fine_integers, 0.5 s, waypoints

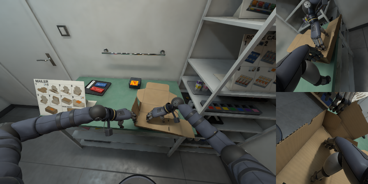R 504 -92 830, 0 0 -100, 1 100 0, 96, tips 15 -10 124, 21 107 123, 4 103 125, -13 105 122, -27 99 105. L 423 92 912, 7 -12 -99, -51 85 -14, 62, tips 15 -8 124, 21 -85 125, 4 -86 126, -13 -85 122, -28 -88 109. Base. Head 5 42. Camera 134 7 1441, 74 6 -67, 9 -100 0
50352,-9196,83044,-175,-31399,-31,9600,1496,-1011,12357,2117,10707,12294,394,10338,12521,-1261,10503,12232,-2726,9863,10531,42292,9219,91156,-8334,29822,-2095,6218,1488,-829,12433,2071,-8525,12533,404,-8569,12553,-1274,-8548,12185,-2763,-8791,10943,0,0,0,855,7297

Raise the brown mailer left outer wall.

50056,-14190,83052,-160,-31382,-12,9600,1508,-1223,12308,2117,10607,12394,410,10664,12518,-1253,10718,12205,-2753,10417,10251,47988,2202,90193,-2743,31292,-569,6207,1471,-849,12429,2075,-8510,12533,401,-8555,12550,-1294,-8610,12187,-2751,-8795,10914,10,3,2,854,7297
